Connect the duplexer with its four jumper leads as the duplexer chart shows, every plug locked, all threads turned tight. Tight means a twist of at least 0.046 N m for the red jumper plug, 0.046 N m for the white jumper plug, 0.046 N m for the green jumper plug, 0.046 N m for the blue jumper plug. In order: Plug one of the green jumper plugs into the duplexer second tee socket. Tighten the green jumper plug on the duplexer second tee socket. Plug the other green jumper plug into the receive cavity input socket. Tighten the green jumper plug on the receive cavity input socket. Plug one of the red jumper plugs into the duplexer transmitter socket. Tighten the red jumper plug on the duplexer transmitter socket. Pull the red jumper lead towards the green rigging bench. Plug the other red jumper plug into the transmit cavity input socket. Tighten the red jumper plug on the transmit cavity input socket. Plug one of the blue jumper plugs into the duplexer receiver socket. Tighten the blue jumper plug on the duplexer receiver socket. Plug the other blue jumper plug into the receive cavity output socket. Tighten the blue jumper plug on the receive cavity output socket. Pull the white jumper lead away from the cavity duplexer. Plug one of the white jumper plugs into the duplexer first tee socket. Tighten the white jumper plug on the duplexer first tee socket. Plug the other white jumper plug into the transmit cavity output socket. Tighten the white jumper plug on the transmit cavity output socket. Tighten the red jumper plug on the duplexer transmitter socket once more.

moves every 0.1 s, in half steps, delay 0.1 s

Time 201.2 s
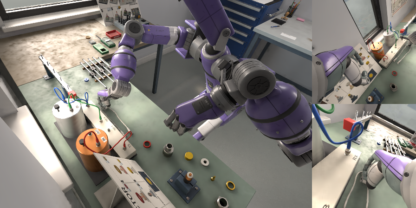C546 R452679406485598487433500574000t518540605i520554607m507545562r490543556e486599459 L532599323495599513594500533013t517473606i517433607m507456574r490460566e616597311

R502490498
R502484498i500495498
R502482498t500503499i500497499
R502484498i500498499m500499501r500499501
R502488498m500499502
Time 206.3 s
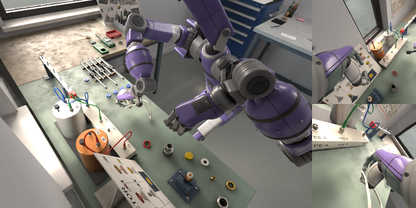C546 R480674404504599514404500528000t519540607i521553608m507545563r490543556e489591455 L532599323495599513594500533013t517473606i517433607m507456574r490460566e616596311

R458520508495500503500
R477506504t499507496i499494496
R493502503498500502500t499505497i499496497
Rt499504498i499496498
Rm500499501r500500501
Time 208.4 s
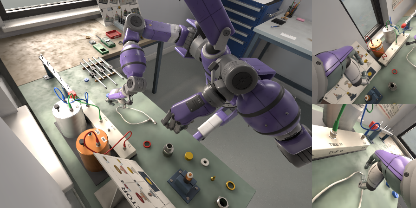C546 R471674406503599510404500528013t517527606i517567608m506544574r490541566e487592460 L531607330498600505593500536013t517473606i517433607m507456574r490460566e616597311

R489444535498512502500 L488578565479488490500
R490446545498516502500 L488576565479490490500
R487444548496516501500 L487572561481490490500
R486440554496518501500 L487572561482488488500e405500507
R483438558496520501500e513464563 L489570561482488488500e399492516
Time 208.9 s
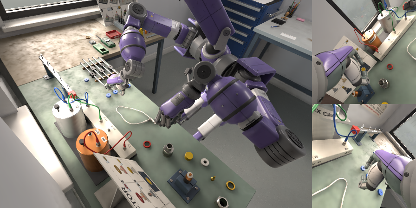C546 R468657418502600505409500542013t517527606i517567608m506544574r490541566e488582475 L528630348508598484588500548013t517473606i517433607m507456574r490460566e595598312

R482436562496520501500 L489570561481490490500e398478524
R485434560495520503500 L489566557484492489500
R485438558495520503500e513492561 L490564555484490489500e396470546
R487448548498518502500e509506552 L488566555484490489500e394460558
R489462539498514500500e508504536 L488562553484490489500e398470568
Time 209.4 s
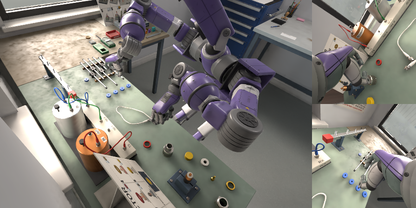C546 R464640434500600500418500558013t517527606i517567608m506544574r490541566e492577492 L526649363520593469583500556013t517473606i517433607m507456574r490460566e566592323

R494480519e505500517 L491562551486492489500e405482574
L491558549488492490500e413488584
L491558549488492490500e421490587
L491556547488492490500e431492589
L493544537491494492500e449498576
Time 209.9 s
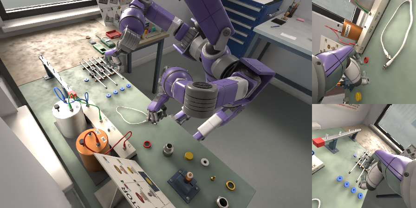C546 R463638436501600500420501560013t517527606i517567608m506544574r490541566e493578495 L524665376532585459578500562013t517473606i517433607m507456574r490460566e543589347

R500498500500500502500 L495528526495496495500e470504549
L497518516497496495500
L499508508
L498500502
L500502500
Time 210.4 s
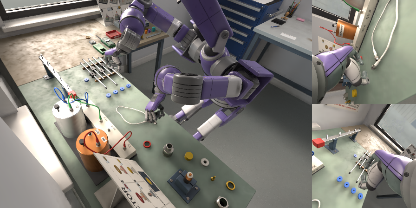C546 R463638436500600500420500560013t517527606i517567608m506544574r490541566e493578495 L523669380536583457576500565013t517473606i517433607m507456574r490460566e538590354

hold
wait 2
L500508502500502500500
L497516504500504500500
L495520505500504500500
L495520507500506500500
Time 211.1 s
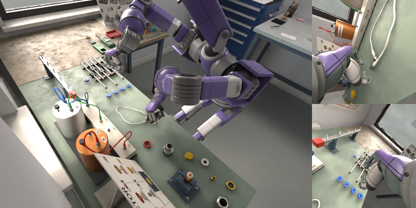C546 R463638436500600500420500560013t517527606i517567608m506544574r490541566e493578495 L523671381535583457578500563013t517473606i517433607m507456574r490460566e537592355

L497522506
L497522504500504502500
L497520504
L498516502500502500500
L500512500
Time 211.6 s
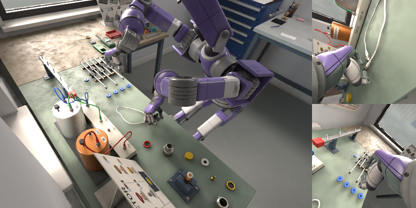C546 R463638436500600500420500560013t517527606i517567608m506544574r490541566e493578495 L522677382534583455580500560013t517473606i517433607m507456574r490460566e536596357

L500508500
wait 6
Li500501501
L500502500
hold
hold
hold
Lt500495500i500505500
L502500500
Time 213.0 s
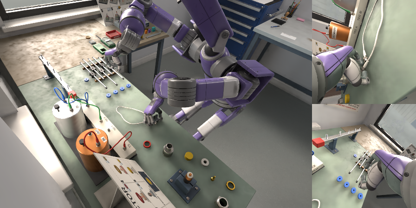C546 R463638436500600500420500560013t517527606i517567608m506544574r490541566e493578495 L522678382533583455580500560011t517472606i517434608m507456574r490460566e536596357

Li501505500
Li500505500
Lt500499500i500505500
Lt500498500i500505500
L500502498t500500499i500502499
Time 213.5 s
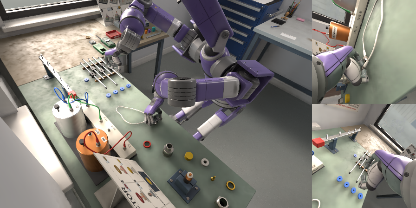C546 R463638436500600500420500560013t517527606i517567608m506544574r490541566e493578495 L522678382533583455580500560004t517468607i518441608m507456574r490460566e536596357

Lt501493496i502508495m500500498r500500498
Lt502486492i503513492m500500497r500500497
Lm500500497
Lt501488494i502512494m500500497r500500497
Lt501490495i502511495m500500497r500500497
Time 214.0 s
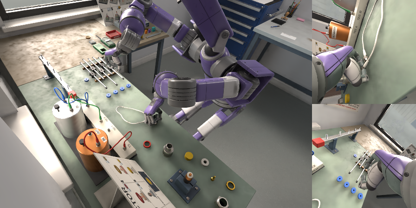C546 R463638436500600500420500560013t517527606i517567608m506544574r490541566e493578495 L522678382534583455580500560002t518466606i518442607m507456571r490460563e536596357

Lt501488494i502512493m500500497
L500498500t502486492i503515491m500500497r500500497
L500484500511498508500t502484491i503516490m500500497
L498466498521494518500t502488494i503513493m500500497r500499497
L496454491528484526500t501492496i501508495m500500497r500499497
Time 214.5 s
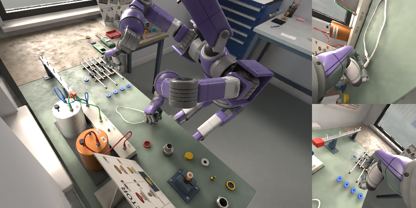C546 R463638436500600500420500560013t517527606i517567608m506544574r490541566e493578495 L521675382529588463579500562002t518466606i519442608m507456566r490459559e539593352

L490454488531472528500t501493497i501507496m500500497
L486456487531466532500m500499498r500499498
L484460487528464534500e544484451
L482464488526464533500m500499499r500498499e537486464
L479468490522462535500
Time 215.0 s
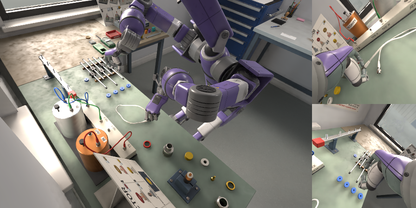C546 R463638436500600500420500560013t517527606i517567608m506544574r490541566e493579495 L517664380508599493559501581002t518466606i519442608m507455563r490458556e549589339

L473478493520462536500
L467486494517464538500
L453494491515464541500
L440500483511462541500t501492496i501509495
Re500500502 L432506473507466538500t501493496i501508495e489522504
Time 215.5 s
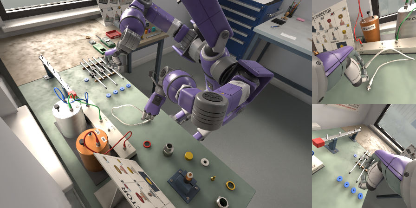C546 R463638436500600500420500560013t517527606i517567608m506544574r490541566e493579495 L504660378468595507523500597002t518466606i519442608m507455562r490457555e552593334

L424508461506470536500e491522504
L424508458502474531500t501491495i502510494e491524502
L429508456501478527500t500489495i502512493e491522504
L434506461500482522500t500488494i502513492e491526504
L439506464498484520500t501486493i503515490e491532504
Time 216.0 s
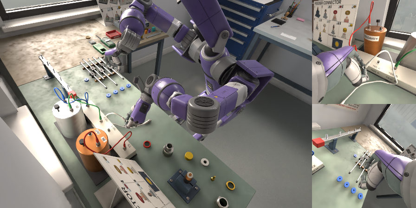C546 R463638436500600500420500560013t517527606i517567608m506544574r490541566e493579495 L485661368444583501500500600002t518466606i518442608m507455562r490457555e550598335

L454504471497488516500t502485492i503516489e493532503
L471502482498492510500e493526505
L483502491499496506500t502486492i503515490
L492500497499498504500t502490495i502511493
Lt501494497i501508495
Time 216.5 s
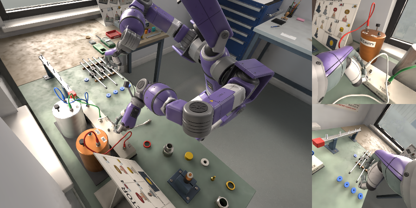C546 R463638436500600500420500560013t517527606i517567608m506544574r490541566e493579495 L475662362436577494491500600002t518466606i519442608m507455562r490457555e548605336

L500500500
hold
hold
hold
hold
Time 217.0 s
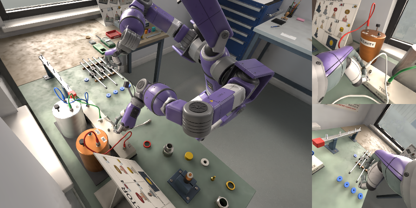C546 R463638436500600500420500560013t517527606i517567608m506544574r490541566e493579495 L475662362436577494491500600002t518466606i518443608m507455562r490457555e548605336

hold
L482502497499500508500e500520500
L467504494499500516500e498536502
L462508495499500518500t500493496e497542504
L466510496499500518500t500491495i502510493e497540506
L478512498t500493496i502508494e497532508
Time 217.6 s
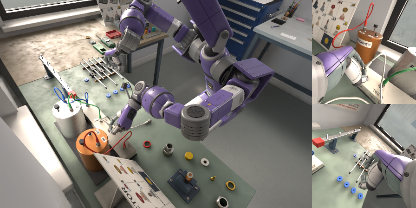C546 R463638436500600500420500560013t517527606i517567608m506544574r490541566e493579495 L469662361429571494491500600003t518466606i518443608m507455562r490457555e548611337

L490512498499500504500t500491495i502510493e502526502
L498510500t500494497i502508496e502522500
L502510498e504520499
L504506501e507518497
L506504499t499493496i501508495e507516497
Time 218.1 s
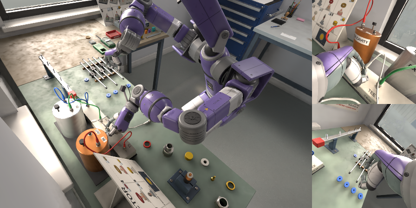C546 R463638436500600500420500560013t517527606i517567608m506544574r490541566e493578495 L466665361426567494491500600003t519467606i519443608m507455562r490457555e548619337

L508504499t500491495i501510493e507516495
L510504500500500498500t500489494i502511492e507514495
L510502502501500496500t500490495i502510493e507514497
L510500502499500496500t499489494i501511493e504512499
L506500499499500496500t500487493i498512492e505512497
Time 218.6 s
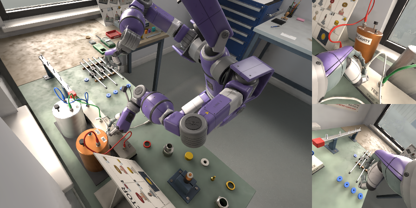C546 R463638436500600500420500560013t517527606i517567608m506544574r490541566e493578495 L468666361427568494491500600002t519466606i523443608m507455562r490457555e549622336

L506502499t501485492i503514491e507516497
Lt501484490i502515489e504508499
Lt502484491
hold
Li502515489
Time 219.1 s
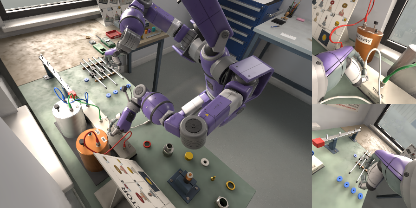C546 R463638436500600500420500560013t517527606i517567608m506544574r490541566e493579495 L468666361428569494491500600002t518466606i520443608m507455562r490457555e550625336

Lt502486492i502514490
L502500500502500500500t501489494i501511492
Lt501491495i502509494e504514499
L500502500t501493496i502508495
Lt500494497i501507496e504516503
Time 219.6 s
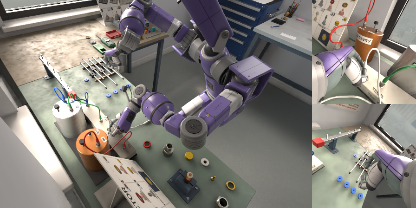C546 R463638436500600500420500560013t517527606i517567608m506544574r490541566e493579495 L468666361428569494491499600002t518466607i519443608m507455562r490457555e551626336

L500504500t500496498i500505497
L498506500t500498499i500503498r500500501
L500506500t500499499i501502498m500500502r500501502
L500504500m500501503r500501503
L500506500m500501503r500501503
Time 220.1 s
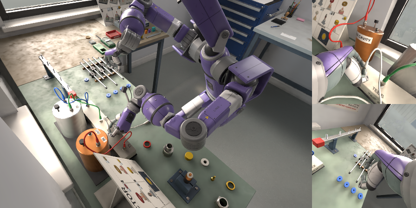C546 R463638436500600500420500560013t517527606i517567608m506544574r490541566e493579495 L468667361428569494491499600003t518466606i519443608m507455563r490457556e551629337

Li500503498
Lt499498499i500504498r500500501
Lt500497499i501506498m500500499
Lt500496498i501506497r500499499
Lm500499498
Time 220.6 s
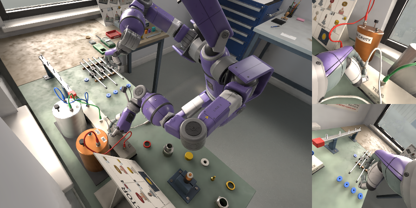C546 R463638436500600500420500560013t517527606i517567608m506544574r490541566e493579495 L468667361428570494491500600002t518466606i519443608m507456565r490458558e551629337

L500500500500500500500r500499499
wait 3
Lt500496499i501505498m500500499r500500499
L500502500t500499499i500502499
L500504500t500501500i500499500m500500501r500500501
Lm500500501r500500501
Lt500503501i500498500
Lt500503500i500497500
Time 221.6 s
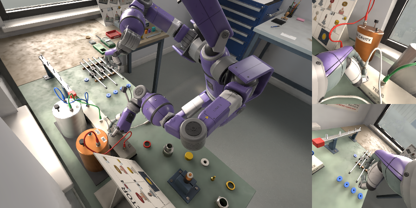C546 R463638436500600500420500560013t517527606i517567608m506544574r490541566e493579495 L468667361428570494491500600004t518468607i518441608m507455564r490457556e551629337

L500504500502500500500t500505501i499495500
Lt499502500i499495500m500501505r500502503
Lm500502507r500502508
Lm500501508r500501507
Lm499500505r500501508
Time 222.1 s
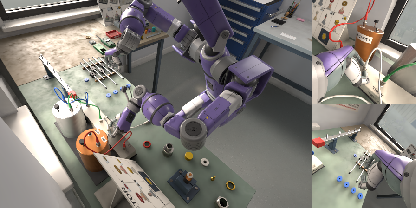C546 R463638436500600500420500560013t517527606i517567608m506544574r490541566e493579495 L468667362429570494491499600010t518471607i518436608m507457569r490460560e551629337

Lm499500503r500500507
L498504498500500498500m500500502r500500507
L496504497502492480500r500498506
L492502499506484458500
L491498502510480447500r500499501
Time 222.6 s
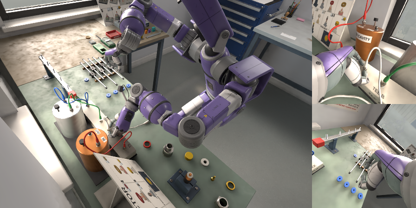C546 R463638436500600500420500560013t517527606i517567608m506544574r490541566e493579495 L468668361442581491485500599010t517471607i517435608m507457574r490459570e547627341

L493496503513480443500r500500497e448468560
L496498501515480442500r500501496e449460566
L496496501516480444500r500501496e450450574
L498496502511486463500
L500496500505494487500r500500499
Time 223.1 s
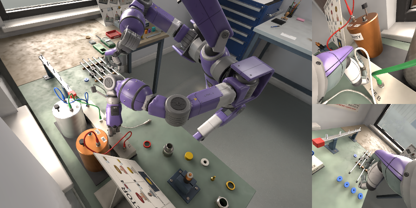C546 R463638436500600500420500560013t517527606i517567608m506544574r490541566e493579495 L468668362486599495468500595010t517471607i517435608m507457574r490460567e536619356

hold
hold
Lt500498500i500502500
Lt500495500i501505500e498492500
Li501505500
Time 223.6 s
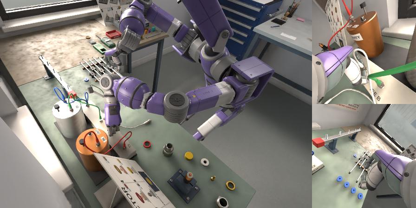C546 R463638436500600500420500560013t517527606i517567608m506544574r490541566e493579495 L469668362488599496467500594007t517469607i518437608m507457574r490460566e534617358

Li501505500
Lt500498500i500505500
Lt500501499i500502499
Lt501494496i501508495m500500498r500500498
Lt502487492i503513491m500500497r500500497
Lt502485491i503514490m500500497
Lt502485492i504516490m500500497r500500497e498492500
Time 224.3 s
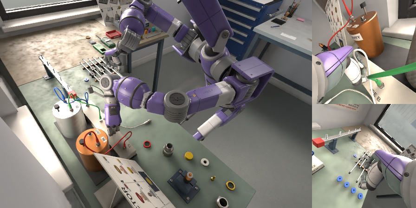C546 R463638436500600500420500560013t517527606i517567608m506544574r490541566e493579495 L469668362488599496467500594002t518466606i518442608m507457572r490460564e534616358

Lm500500497r500500497
Lm500500497
L500500500500502500500t501485492m500500497r500499497
L500502500500524500500
L498502498500552500500m500500497r500499497e524488449
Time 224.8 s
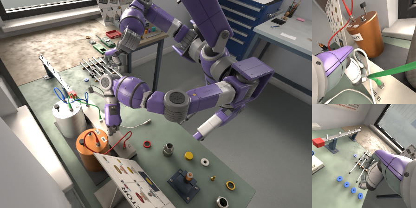C546 R463638436500600500420500560013t517527606i517567608m506544574r490541566e493579495 L469668362488599496470500595001t518465606i518442608m507456567r490459560e535615356

L498502498500566498500
L498502498500568498500
L498502498502568500500i504517490m500499498r500499498
L498502498502570500500
L498502500502568500500
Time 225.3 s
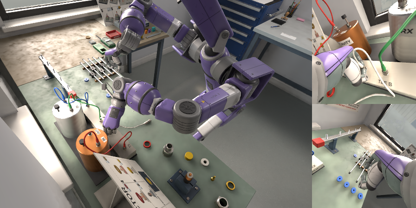C546 R463638436500600500420500560013t517527606i517567608m506544574r490541566e493579495 L469668361488599502525501597001t517465606i518442608m507456564r490458557e543613343

L498502500502568500500
L498502500500566498500
L498504502500568498500e539494465
L498504502502568500500
L498504502502568500500
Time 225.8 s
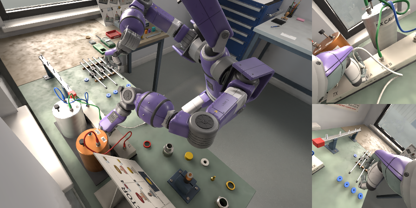C546 R463638436500600500420500560013t517527606i517567608m506544574r490541566e493578495 L468668361493599509583500556002t517465606i518442608m507455563r490458556e556612328

L498504502500568498500
L497504504500568498500
L497504504500568500500e512500492
L497502504502568500500
L497502506502546500500
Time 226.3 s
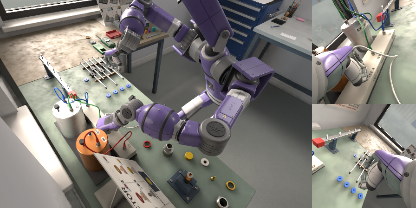C546 R463638436500600500420500560013t517527606i517567608m506544574r490541566e493579495 L468668361500599511600501495002t520466606i518442608m507455563r490458556e561613325

hold
hold
hold
L500500500500500500500
hold
hold
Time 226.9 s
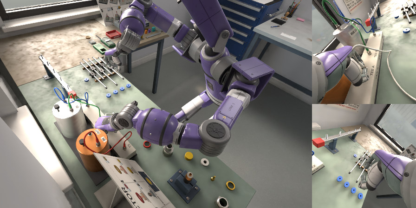C546 R463638436500600500420500560013t517527606i517567608m506544574r490541566e493579495 L468668361501599512598502481002t520466607i518442608m507455563r490458556e561614325

hold
L500500502t499489494i503512492r500499500
L499502504t500497498i501504498r500499500
L501502504498500498500t500501500i499500500r500501500
L501502504t500501500i496498500r500501500
L500502500500500498500t500502501i498498500
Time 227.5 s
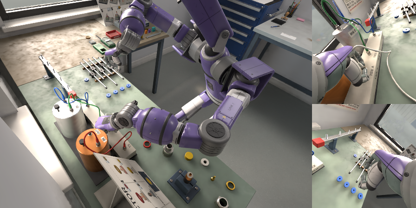C546 R463638436500600500420500560013t517527606i517567608m506544574r490541566e493579495 L468668362502599511598501481003t520467607i519441609m507455563r490458556e561614325

Lt500503501i499497500
Lt499506501i499493499m500501502r500500502
Lt498505501i499495500m500501506r500501505
Lt498501499i500497500r500502506
Lm500500506r500502506
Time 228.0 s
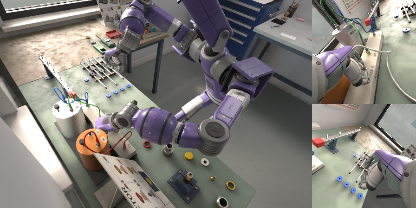C546 R463638436500600500420500560013t517527606i517567608m506544574r490541566e493579495 L468668362502599512598500481012t519473608i517435608m507457568r490459560e560614325

Lm499500505r500501505
Lt499499499m499500504r500500504
Lm500500503
Li500500499
hold
hold
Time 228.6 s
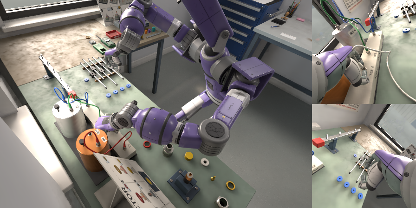C546 R463638436500600500420500560013t517527606i517567608m506544574r490541566e493579495 L468668361502599512598500481010t517471606i518435607m507457574r490460566e560614325

L500498500t500501500i500499500
L500486498496494501500t500502500
L501472496489486502500
L503458494492478501500
L507450495496468499500
L515440495500462500500
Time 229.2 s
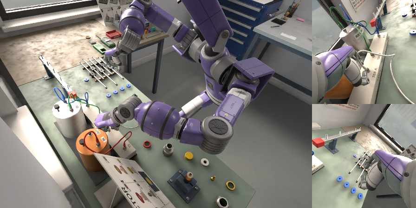C546 R463638436500600500420500560013t517527606i517567608m506544574r490541566e493579495 L468661360500600507600500495012t517473606i518434608m507457574r490460566e561610325

L523428496504462501500e514456492
L533416500504470501500e522450490
L544412504504480499500e531452487
L558412494502486498500e542456481
R505504495502502498500 L569416480502492498500e557462478
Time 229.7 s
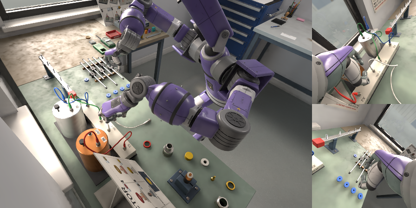C546 R463638436500600500420500560013t517527606i517567608m506544574r490541566e493578495 L477640360497600510597501522012t517473606i518434608m507457574r490460566e566598322

R527516475505506497500 L578422466502494498500e572472473
R552530453509512494500 L582428454502496498500e580478474
R566540439512516490500 L583434446502496498500e588484476
R573544434512516488500 L586438441502496498500
R573544434512516488500e498510392 L589440439
